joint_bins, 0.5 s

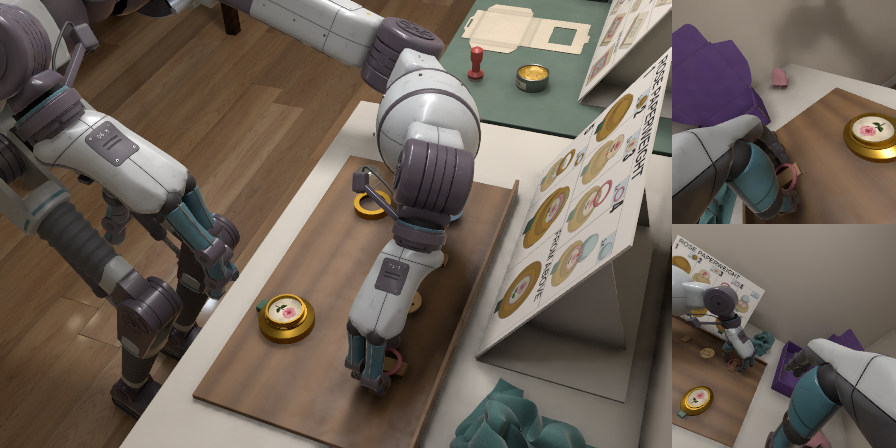R joints 83 76 -12 129 -102 97 -139, 580 -390 287, 0 0 -100, 100 0 0, 119, tips 21 -14 152, 30 130 154, 6 130 155. L joints 105 8 -67 80 80 -71 -25, 749 -240 29, 0 0 -100, -3 100 0, 42, tips 22 -26 153, 30 -89 155, 6 -88 155. Torso joints 288. Camera 1040 -779 834, -39 62 -68, 87 48 -7

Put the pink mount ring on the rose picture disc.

128 128 128 128 128 128 128 255 128 128 128 128 128 128 128 128 128 128 128 128 128 128 128 128 54 128 119 126 128 131 127 127 133 127 128
